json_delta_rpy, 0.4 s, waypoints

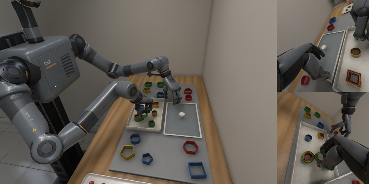R 510 37 76, 0 -1 -100, 53 85 -1, 34, tips 17 21 124, 26 72 125, 6 72 124, -13 42 57. L 643 171 75, -1 0 -100, -75 66 1, 58, tips 16 -9 124, 27 -84 125, 6 -84 124, -13 -40 66. Base. Camera 671 -593 606, -23 82 -53, 97 22 -9

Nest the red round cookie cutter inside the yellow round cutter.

{"right": {"position": {"x": -26.1, "y": 66.6, "z": -0.8}, "rotation": {"roll": 0.4, "pitch": -0.1, "yaw": 1.1}, "grip": 0.20, "thumb": {"thumb_x": 1.0, "thumb_y": 12.0, "thumb_z": -2.1}, "index": {"index_x": -0.9, "index_y": -6.5, "index_z": -1.2}, "middle": {"middle_x": 0.0, "middle_y": -4.8, "middle_z": -1.0}, "ring": {"ring_x": 0.2, "ring_y": -0.8, "ring_z": 0.4}}, "left": {"position": {"x": 71.1, "y": 68.6, "z": 0.8}, "rotation": {"roll": 0.2, "pitch": -0.9, "yaw": 4.7}, "thumb": {"thumb_x": 0.1, "thumb_y": 0.5, "thumb_z": 0.0}, "index": {"index_x": -0.3, "index_y": -0.2, "index_z": 0.0}, "middle": {"middle_x": 0.0, "middle_y": -0.1, "middle_z": 0.0}, "ring": {"ring_x": 0.0, "ring_y": 0.0, "ring_z": 0.1}}, "base": {"forward": -0.1, "left": 0.0, "turn_left": 0.0}}
